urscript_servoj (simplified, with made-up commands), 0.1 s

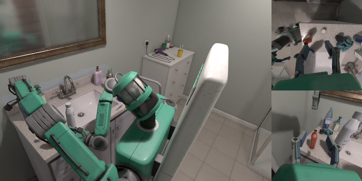R joints 107 -12 66 112 19 105 123, 471 116 1036, 99 14 -4, 14 -99 0, 60. L joints 128 0 29 47 -23 -84 113, 651 167 1105, 1 0 -100, 100 3 1, 48. Torso joints 273. Base. Camera -122 535 1742, 35 -77 -53, -89 -45 7
right: servoj([1.8737, -0.2040, 1.1528, 1.9461, 0.3362, 1.8388, 2.1485])
right: rq_move(122)
left: servoj([2.2283, 0.0058, 0.5148, 0.8199, -0.4083, -1.4742, 1.9640])
left: rq_move(149)
set_torso([0.273])
set_base([0.000, 0.000, 0.0000])

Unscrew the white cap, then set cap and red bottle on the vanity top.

right: servoj([1.8727, -0.2053, 1.1507, 1.9414, 0.3343, 1.8382, 2.1493])
left: servoj([2.2435, 0.0081, 0.5148, 0.8272, -0.4021, -1.4872, 1.9644])
